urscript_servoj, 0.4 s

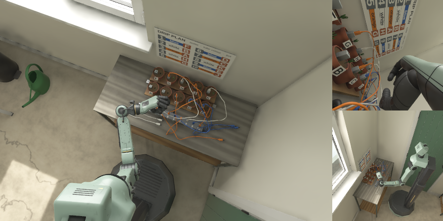R joints -31 5 96 -90 -90 48, 563 -12 161, 13 -84 -52, 66 -32 68, 13, tips 22 34 129, 23 79 131, 8 52 89, -13 49 80. Torso joints 625. Base. Camera 231 -148 1519, 22 10 -97, 38 -92 0
servoj([-0.5348, 0.0857, 1.6834, -1.5630, -1.5765, 0.8305])
rq_move(227)
set_thumb([0.022, 0.034, 0.129])
set_index([0.023, 0.079, 0.131])
set_middle([0.008, 0.052, 0.089])
set_ring([-0.013, 0.049, 0.080])
set_torso([0.625])
set_base([0.000, 0.000, 0.0000])

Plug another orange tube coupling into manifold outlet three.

servoj([-0.4147, 0.1506, 1.6356, -1.5532, -1.6559, 1.0233])
set_ring([-0.013, 0.049, 0.079])
set_base([0.000, 0.000, 0.0001])
